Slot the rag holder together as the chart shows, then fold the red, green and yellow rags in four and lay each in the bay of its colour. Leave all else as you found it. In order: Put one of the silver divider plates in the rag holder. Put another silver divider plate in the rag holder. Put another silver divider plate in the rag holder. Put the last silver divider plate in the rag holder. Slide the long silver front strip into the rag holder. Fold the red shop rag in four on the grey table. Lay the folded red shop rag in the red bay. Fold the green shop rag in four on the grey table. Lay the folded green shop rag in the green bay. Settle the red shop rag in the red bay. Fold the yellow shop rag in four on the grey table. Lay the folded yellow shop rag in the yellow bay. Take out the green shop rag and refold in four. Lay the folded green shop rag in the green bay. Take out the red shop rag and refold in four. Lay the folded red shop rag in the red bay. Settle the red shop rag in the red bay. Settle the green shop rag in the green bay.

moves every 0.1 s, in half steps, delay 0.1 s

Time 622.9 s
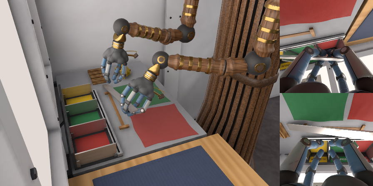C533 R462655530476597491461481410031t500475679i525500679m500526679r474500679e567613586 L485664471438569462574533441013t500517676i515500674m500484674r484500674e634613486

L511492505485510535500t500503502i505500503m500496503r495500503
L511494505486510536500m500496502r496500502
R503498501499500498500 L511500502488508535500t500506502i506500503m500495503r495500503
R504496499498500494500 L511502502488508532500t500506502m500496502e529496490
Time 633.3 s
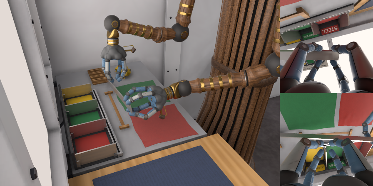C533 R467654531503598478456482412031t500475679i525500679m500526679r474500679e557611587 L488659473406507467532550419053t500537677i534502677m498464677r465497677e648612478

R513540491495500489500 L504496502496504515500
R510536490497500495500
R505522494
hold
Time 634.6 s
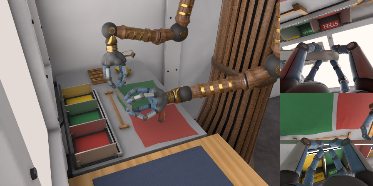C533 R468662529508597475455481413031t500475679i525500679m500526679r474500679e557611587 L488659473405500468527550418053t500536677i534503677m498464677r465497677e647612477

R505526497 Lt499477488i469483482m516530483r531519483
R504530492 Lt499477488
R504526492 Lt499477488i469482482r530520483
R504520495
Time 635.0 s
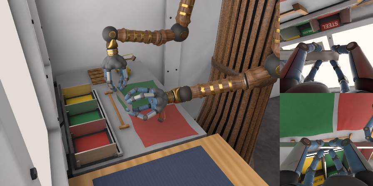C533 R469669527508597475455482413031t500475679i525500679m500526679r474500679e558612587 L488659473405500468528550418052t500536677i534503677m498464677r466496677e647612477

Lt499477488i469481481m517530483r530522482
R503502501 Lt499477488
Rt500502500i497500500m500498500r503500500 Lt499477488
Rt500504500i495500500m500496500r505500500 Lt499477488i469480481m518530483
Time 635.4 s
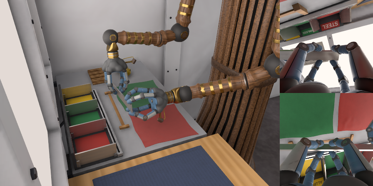C533 R469671527508597475455481413031t500475679i525500679m500526679r474500679e559612587 L488659473405500468528550418052t500536677i534503677m498464677r465497677e647612477

Rt500504500m500496500r505500500 Lt499477488
Rt500504500i495500500m500495500r505500500 Lt499477488
Rt500504500i495500500m500495500r505500500 Lt499477488
Rt500504500i495500500m500495500r505500500 Lt499477488m519530483r530522483
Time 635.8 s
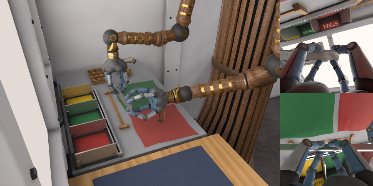C533 R469671527508597475455481413022t500480679i520500679m500521679r480500679e559612587 L488659473405500468528550418052t500536677i534502677m498464677r465497677e647612477

Rt500504500i494500500m500495500r506500500 Lt499477488
Rt500504500i494500500m500495500r500500499 Lt499477488
Rt500504500i494500499m500500499 Lt499477488
Rt500501500i498500499m500498499r502500499 Lt499477488
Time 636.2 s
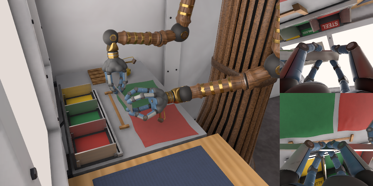C533 R469671527508597475455481413013t500484679i515500680m500517680r482500680e559612587 L488659473405500468527550418052t500536677i534502677m498464677r465497677e647612477

Rt500508495i485500491m501484491r518500492 Lt498477488m520530482
Rt500516489i474501482m501471482r530499482 Lt498477488
Rt500516489i474501482 Lt498477488
Rt500516490i475503483m502476484r524497484 Lt498477488
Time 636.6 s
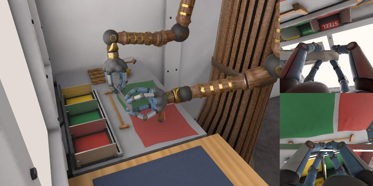C533 R469671527508597475455481413007t500487677i511498678m498513677r487502678e559612587 L488659473405500469527550418052t500536677i534502677m498464677r465496677e647612477

Rt500518489i472503481m503474482r527497482 L502500499t499482491i474487486m512526487r525514487
Rt500520487i470504478m503470479r530496479 Lt500494498i491496497m504508497r508504497
Rt500522485i467504475m503468476r533496476 Lt500501500i501500500m500499500r499500500
Lt500501500m501499500r499501500
Rr532495476 Lt500502500i502499500m501499500r499501500
Rm504468476 Lt500502500i502499500m502498500r498502500
Lt500506500i508498500m502494500r492503500
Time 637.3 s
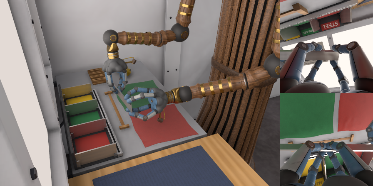C533 R469671527508597475455481413006t500487677i511498678m498513677r488502677e559612587 L488659473405500469527550418058t500539677i537503677m497461677r463495678e647612477

Lt500514501i517497501m503486501r484504501
Lt500514501i516497501m503485501r485504501
Ri467506475r532494477 Lt500508501i510499501m501491501r491502501
Li503499501m500497501
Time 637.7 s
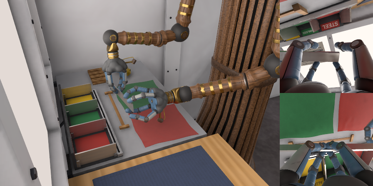C533 R469671527508597475455481413006t500487677i511498678m498513677r488502677e559612587 L488659473405500468527550418086t500553678i552500678m500447678r448499679e647612477

Lt500499500
Rt500522484m505469476r532493476 L504498502t500499500
L515498504
L526496509500498500500
Ri467507475m505469477r532492477 L532496512502492496500
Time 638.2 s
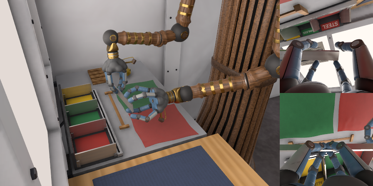C533 R469671527508597475455481413006t500487677i511498678m499513677r488502677e559612587 L491659474405501468528550418085t500552679i553500679m500447679r447499679e649612477

R502496499 L532494512507482493500
R503496493504500502500 L521496510511474488500
R503496486508498504500i467508475m506469477r532491477 L510496508513470487500
R501496477512498504500 L505498507513470487500
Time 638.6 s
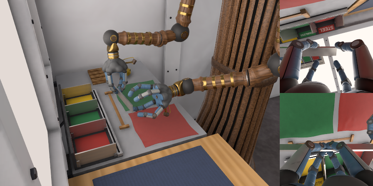C533 R470671525507597478455483412006t500487677i511498678m499513677r488502678e558611586 L496658475412511453545553428085t500552679i553500679m500447679r447499679e650612480

R502496472516498506500 L503498505513468484500
R504496471516498506500i467508474r532490476 L505496504513468484500
R504496471516498506500 L505496504513468484500
R502494467516498506500 L505498504513468484500
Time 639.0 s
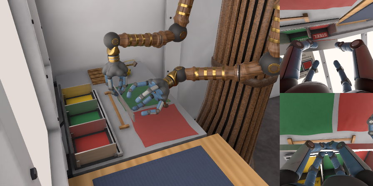C533 R469671520503599490457493410006t500487677i511498678m499513677r488502678e554611584 L497659476427525436566553446085t500552679i553500679m500447679r447499679e642613484

R497498463516498506500 L505498504513468484500t500503500i503500500m500497500r497501500
R477502453512498504500t499523484i467509474m507469477r532489476 L509498503516472482500t500507500i506500500m500494500r494501500
R458506439507498503500 L512498499521478481500
R445508431 L518502495525488480500r496500500
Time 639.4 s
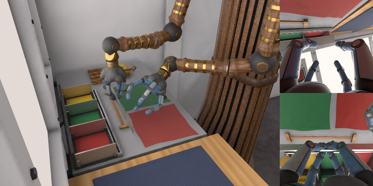C533 R464672510500600500459500409006t500487677i511498678m499513677r488502678e543607578 L499659476445542428581548466095t500558679i557500679m500443679r443500679e633613487

R445512434 L525504490528500481500
R457516452498500501500t499523484i467510474m508469477r531488476 L528504488530508484500
R474520472 L530504487530514487500
R488524486 L530504487530516487500
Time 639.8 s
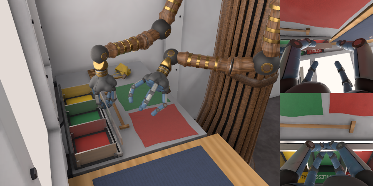C533 R454677499500600501459501409006t500487677i511498678m499513677r488502677e530601570 L505662474449563442585544473098t500559679i558500679m500442679r441500679e641613485

R495522496t499523484r531487477 L530504487530516487500
R500512500 L528504488530516487500
L527506486530518487500
L526508485528518488500
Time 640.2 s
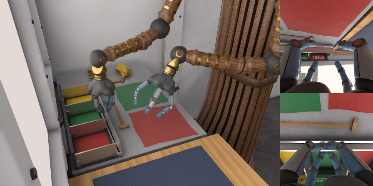C533 R453681498500600500459500409006t500487677i511498678m499513677r488502678e529600569 L511663473450579465586542472098t500559679i559500679m500442679r441500679e650612483

Rt499523484i467511474m509469477r531486477 L527508486528516488500
L527506486529516485500
L527508486529516485500
L525508488530516487500
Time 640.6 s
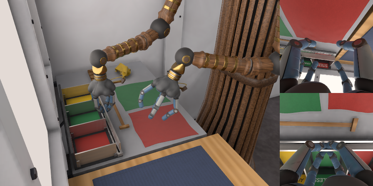C533 R453681498500600500459500409006t500487677i511498678m499513677r488501678e529600570 L517666470455589489586540470098t500559679i559500679m500442679r441500679e652612483

Rt499523483i467512473r531485476 L527508486531518486500
L527508486531518486500
L527510486529516485500
L525510488529516485500
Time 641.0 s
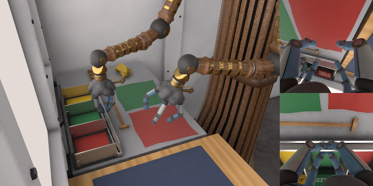C533 R453681498500600500459500409006t500487677i511498678m499513677r488501677e529600570 L522668469464592515586539467098t500559679i559500679m500442679r441500679e649612483

Rt499523484i467513474r531484477 L524508489527516486500
L515504494518510490500
hold
Rt499523483i467513473m510469477r531483476
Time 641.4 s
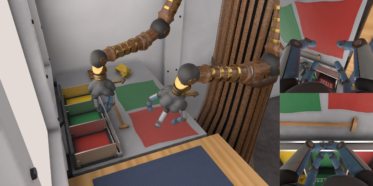C533 R453681498500600500459500409006t500487677i511498678m499513677r488501678e529600570 L526669468472591530586538466098t500559679i559500679m500442679r441500679e644613482

Rt499523483 L501500502500500500500
Rt499523483i467514473
Rt499523483m511470477
Rt499523483
Rt499523483r530482476
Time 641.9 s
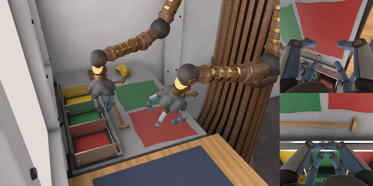C533 R453681498500600500459500409006t500487677i511498678m499513677r488501678e529600570 L526669468472591530586538466098t500559679i559500679m500442679r441500679e644613482

R501494502t499523483
Rt499523483i467515473r530482477
Rt499523483
Rt499523483
Rt499523483m512470477
Rt499523483 L506502498506504498500
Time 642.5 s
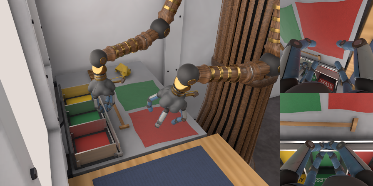C533 R453681498500600500459500409006t500487677i511498678m499513677r488501678e529600570 L526669468472591530586538466098t500559679i559500679m500442679r441500679e644613482

Rt499523483 L517506493519510492500
Rt499523483 L524514489525514488500
Rt499523483 L522526490525514488500
Rt498523483i466516473 L516532491519510492500
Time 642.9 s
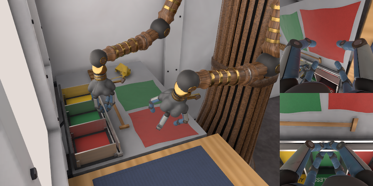C533 R453681498500600500459500409006t500487677i511498678m499513677r488501678e529600570 L529671467480587544586538465098t500559679i559500679m500441679r441500679e636613482

Rt498523483 L509530496509506496500
Rt498523483 L506520501
Rt498523483m513469477
Rt498523483 L501500502
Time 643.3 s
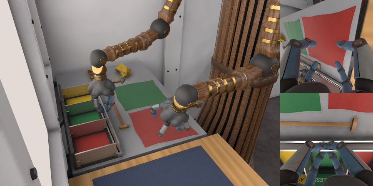C533 R453681498500600500459500409006t500487677i511499678m499513677r488501678e529600570 L531677466484584551585538464098t500559679i559500679m500441679r441500679e633613481

Rt498523483
Rt498523483
R500500500t498523483
R497504499t498524483i466517472
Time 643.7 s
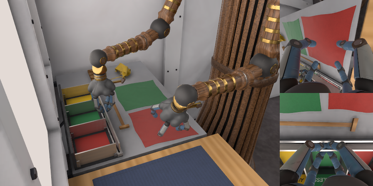C533 R453681498500600500459500409006t500487677i511499678m499513677r488501678e529600570 L531677466484585551585538464098t500559679i559500679m500441679r441500679e633613481

R496508501t498524483
R498512501t498523483
R501514502t498523483
R501512502t498523483
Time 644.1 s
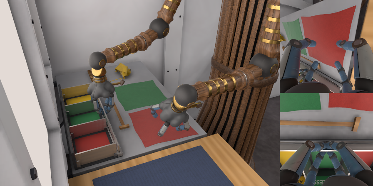C533 R453684498500600500459500409006t500487677i511499678m499513677r488501678e528599569 L531677466484585551585538464098t500559679i559500679m500441679r441500679e633613481

R500510500t498524483
R501510502t498524483m514469476
R501506502t498523483
Rt498523483i466518472
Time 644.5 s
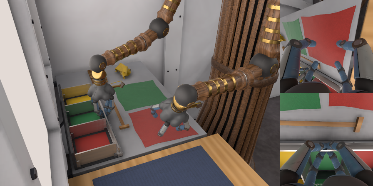C533 R452687498500600500459500409006t500487677i511499678m499513677r488501678e528599568 L531677466484585551585538464098t500559679i559500679m500441679r441500679e633613481

Rt498524483
Rt498524483
Rt498523483
Rt499512492i481509487m505483489r517491489
Rt500499500i499500500m500499500r501500500
Ri501500500m500501500r499500500
Rt500499500i501501500m501502500r499500500
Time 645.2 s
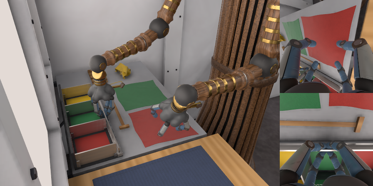C533 R452687498500600500459500409009t500485677i512498678m498514678r486502678e528599568 L531677466484585551585538464098t500559679i559500679m500441679r441500679e633613481

Rt500499499i502501499m501502499r499499499
Rt500498499i502501499m501502499r498499499
Rt500491500i512502500m502509500r490498500
Rt500488501i514502500m502510501r488498500
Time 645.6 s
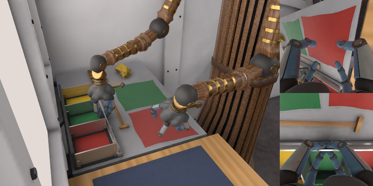C533 R452687498500600500459500409014t500483677i515498678m498517677r484502678e528599568 L531677466484585551585538464098t500559679i559500679m500441679r441500679e633613481

Rt500492502i511502501m501507501r491498501
Rt500498501i504501501m500503501r497499501
Rt500501501
hold
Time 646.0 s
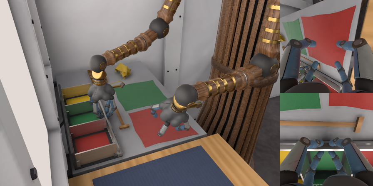C533 R452687498500600500459500409031t500474678i526500679m500525679r474500679e528599568 L531677466484585551585538464098t500559679i559500679m500441679r441500679e633613481

R501492502
R504480502
R507460503
R515436504497498499500
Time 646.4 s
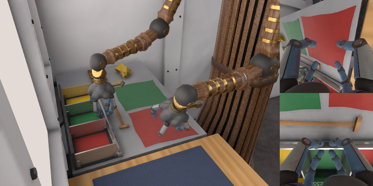C533 R453683498500600500459499409031t500475679i526500679m500525679r475500679e529600569 L531677466484585551585538464098t500559679i559500679m500441679r441500679e633613481

R537434508493500497500t500494500i506500500m500506500r494500500
R569452513487502495500t500489500i511500500m500512500r488500500
R593474516480502492500t500484500i516500500m500517500r483500500
R603490517477502491500t500483500i518500500m500518500r482500500
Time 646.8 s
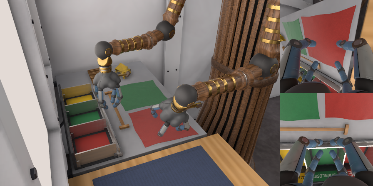C533 R466672500503599489458491410051t500464679i535500678m500535678r465500679e542607577 L531677466484585551585538464098t500559679i559500679m500441679r441500679e633613481

R606498517476504490500t500482500i519500500m500519500r481500500
R606502517476504490500t500483500i519500500m500518500r482500500
R606502517476502490500r487500500
R606500517474502491500
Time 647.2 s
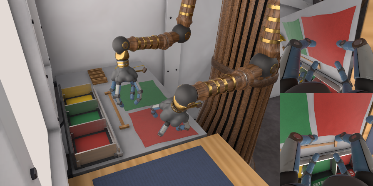C533 R489671503508596472455478413093t500443679i556500679m500556679r444500679e566612585 L531677466484585551585538464098t500559679i559500679m500441679r441500679e633613481

R606500517474502491500
R609502518476502490500
R598508516479502490500e607492514
R581518512481502494500e588490508
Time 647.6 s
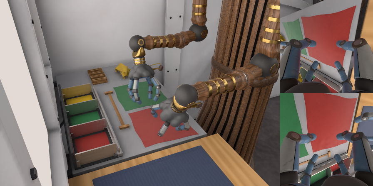C533 R511671506514588455452466419097t500442679i559500678m500558679r441500679e591612590 L531677466484585551585538464098t500559679i559500679m500441679r441500679e633613481

R554526509487502495500
R528530505
R507522503
hold
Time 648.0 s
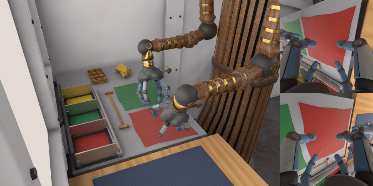C533 R518677507515585450450463422097t500442679i559500678m500558679r441500679e599611591 L531677466484585551585538464098t500559679i559500679m500441679r441500679e633613481

R501500502
hold
hold
hold
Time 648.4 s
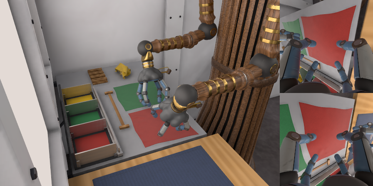C533 R518677507515585450450463422097t500442679i559500678m500558679r441500679e599611592 L531677466484585551585538464098t500559679i559500679m500441679r441500679e633613481

hold
R501502502
hold
hold
hold
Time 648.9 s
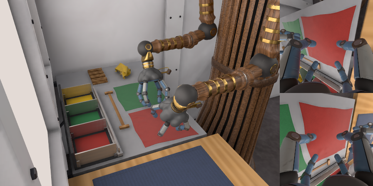C533 R518677507515585450450463422097t500442679i559500678m500558679r441500679e599611592 L531677466484585551585538464098t500559679i559500679m500441679r441500679e633613481

R502508499500498500500 L506508501500498500500
R501520497 L507520503
R502532499498498501500 L506534501500498500500
R502540499 L503540501
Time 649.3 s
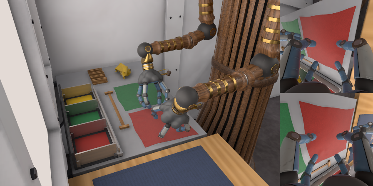C533 R518682506516585450451462421097t500442679i559500678m500558679r441500679e598611591 L532682466484585551586537465098t500559679i559500679m500441679r441500679e634613481

R501536502500500500500 L501536502
R501526502 L501524502
R501512502 L503512501
R501506502
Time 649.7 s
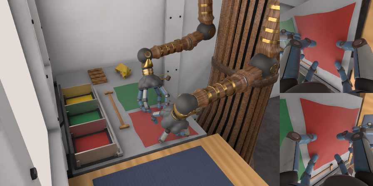C533 R519687506516585450451463421095t500444678i559500678m500558679r442501678e597611591 L532687466484585551586537465096t500557678i559500679m500441679r442499678e633613481

Rt500497501 Lt500502501
Rt500496501 L501504502
Rt500495501 Lt500503502
Rr499498501 Lt500504502
Rt500500501i498500500m500498500r502499501 Lt500500501i497500500m500503500r502502501
R501504502t500503501i496500501m500496501r504499501 L501504502t500496501i494500500m500505500r504501501
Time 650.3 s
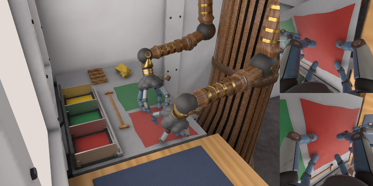C533 R519687506516585450451463421095t500444678i559500678m500558679r443501679e597612591 L532687466484585550586537465095t500556679i558500679m500442679r442499679e633613481

R499504503i496500500m500496500r505499500 L502506499t500495500m500505500r505501500
R499504503t500504500i495500500m500495500r505499500 L502506499t500495500i494500500m500505500r505501500
R499504506t500504500i495500500m500495500r505499500 L503504498t500495500i494500500m500505500r505501500
R500504507t500504500i495500500m500495500r505500500 L503504498t500496500i494500500m500505500r504501500
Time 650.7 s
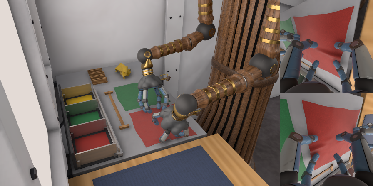C533 R518688507516585450451463421083t500450678i554500679m500553679r449500679e597612591 L532688465484585550586537465081t500549678i551500679m500448679r449499679e632613481

R500504507t500503501i495500500m500495500r505500500 L503504498t500496500i494500500m500505500r504501500
R499504506t500503501i495500500m500495500r505499500 L503504498t500496501i494500500m500505500r504501501
R499504506t500503501i495500500m500495500r504499500 L503504498t500496501i494500500m500505500r504501501
R499504506t500503501i495500500m500495500r504499500 L503504498t500497501i494500500m500505500r504501501
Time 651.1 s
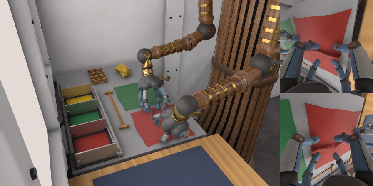C533 R518688508516585450451463421070t500457678i548500679m500547679r455500679e597611591 L532688464484585550586537465068t500542679i544500679m500454679r456499679e632613481

R499504506t500503501i495500500m500495500r504500500 L503504498t500496500i494500500m500505500r505501500
R499504506t500503501i495500500m500495500r504500501 L503504498t500496500i494500500m500505500r505501500
R499504506t500503501i495500500m500495500r504500501 L505504497t500496500i494500500m500505500r505501500
R501504504t500503501i495500500m500495500r504499501 L505504497t500497501i494500500m500505500r504501501
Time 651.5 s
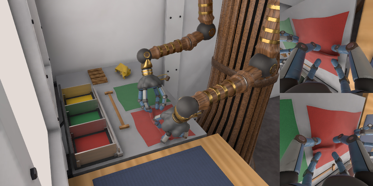C533 R517689509516585450451463421058t500463678i542500679m500541679r461501679e597611591 L532689463484585550586537465056t500536678i537500679m500460679r462499678e632613481

R501504504t500504501i495500500m500495500r505499500 L503504498t500497501i494500500m500505500r504501501
R501504504t500504501i495500500m500495500r505499500 L502504496t500497501i494500500m500505500r504501501
R499504506t500504500i495500500m500495500r505499500 L502504496t500496501i494500500m500505500r505501500
R499504506t500504500i495500500m500495500r505499500 L503504498t500496501i494500500m500505500r505501500
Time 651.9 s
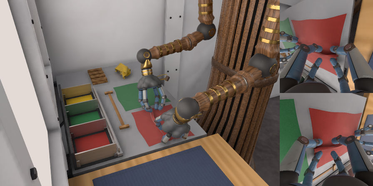C533 R517690510516585450451463421046t500470678i536500679m500535679r467501679e597611592 L533690462484585550586537465045t500529678i530500679m500465679r469499679e632613481

R499504506t500504500i495500500m500495500r504499500 L505504497t500496501i494500500m500506500r505501500
R501504504t500503501i495500500m500495500r504499500 L505504497t500496500i494500499m500506499r504501500
R502504506t500503501i495500500m500495500r504499501 L503504498t500496500i494500499m500506499r504501500
R500504507t500503501i495500500m500495500r504499501 L503504498t500496501i494500500m500505500r504501501
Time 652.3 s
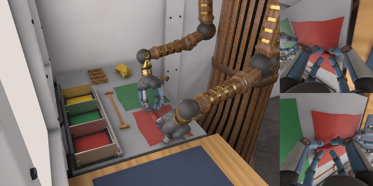C533 R517690511516585450451463421034t500476678i531500679m500530679r473501678e597611592 L533690461484585550586537465031t500523678i523500679m500472679r475499678e631613481

R499504506t500503501i495500500m500495500r504499501 L502502496t500497501i495500500m500504500r504501501
R499504506t500503501i495500500m500495500r505499500 L502504496t500496501i495500500m500504501r504502501
R499504506t500503501i495500500m500494500r505499500 L503504498t500495500i494500500m500505500r505502500
R500504507t500504501i494500500m500494500r505499500 L505504497t500496500i495500500m500505500r505502500
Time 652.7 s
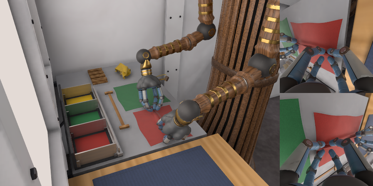C533 R517691512516585450451462421022t500482678i525500679m500524679r479502679e597611592 L533691460484585551586538465020t500517679i517500679m500477679r480498679e631613481

R500504507t500504501i494500500m500494500r505498501 L504504495t500496500i494500499m500506499r505502500
R499504506t500504501i494500500m500494500r505498500 L504504495t500496500i494500499m500506499r505503500
R499504506t500505500i494500499m500494499r506497499 Lt500497501i494500500m500505500r505503500
R501504504t500505500i494500499m500494499r507497499 L503502498t500496501m500505500r505503500
